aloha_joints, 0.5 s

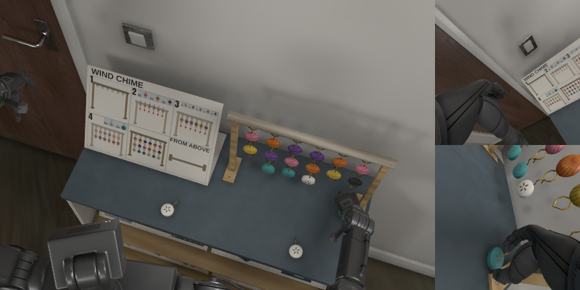R joints 9 69 -24 72 89 -32 -55, 492 -556 792, 16 -30 -94, 88 48 0, 44, tips 13 11 105, 20 68 105, 6 68 106, -8 34 55, -17 33 50. L joints -9 124 33 107 108 -66 36, 478 308 1237, 0 0 -100, -100 0 0, 81, tips 13 10 103, 18 -89 104, 3 -90 105, -11 -90 102, -24 -88 86. Torso joints 722. Base. Camera -169 -264 2455, 44 7 -90, 15 -99 0
[-0.164, 2.165, 0.568, 1.870, 1.881, -1.156, 0.622, 1.00, 0.013, 0.010, 0.103, 0.018, -0.089, 0.104, 0.003, -0.090, 0.105, -0.011, -0.090, 0.102, -0.024, -0.088, 0.086, 0.162, 1.196, -0.413, 1.265, 1.556, -0.552, -0.957, 0.55, 0.013, 0.011, 0.105, 0.020, 0.068, 0.105, 0.006, 0.068, 0.106, -0.008, 0.034, 0.055, -0.017, 0.033, 0.050, 0.722, 0.000, 0.000, 0.000]

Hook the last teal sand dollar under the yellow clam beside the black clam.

[-0.164, 2.165, 0.568, 1.870, 1.881, -1.156, 0.622, 1.00, 0.013, 0.010, 0.103, 0.018, -0.089, 0.104, 0.003, -0.090, 0.105, -0.011, -0.090, 0.102, -0.024, -0.088, 0.086, 0.164, 1.159, -0.412, 1.225, 1.572, -0.549, -1.018, 0.61, 0.013, 0.008, 0.105, 0.020, 0.070, 0.105, 0.006, 0.070, 0.106, -0.008, 0.034, 0.055, -0.017, 0.033, 0.050, 0.722, 0.000, 0.000, 0.000]
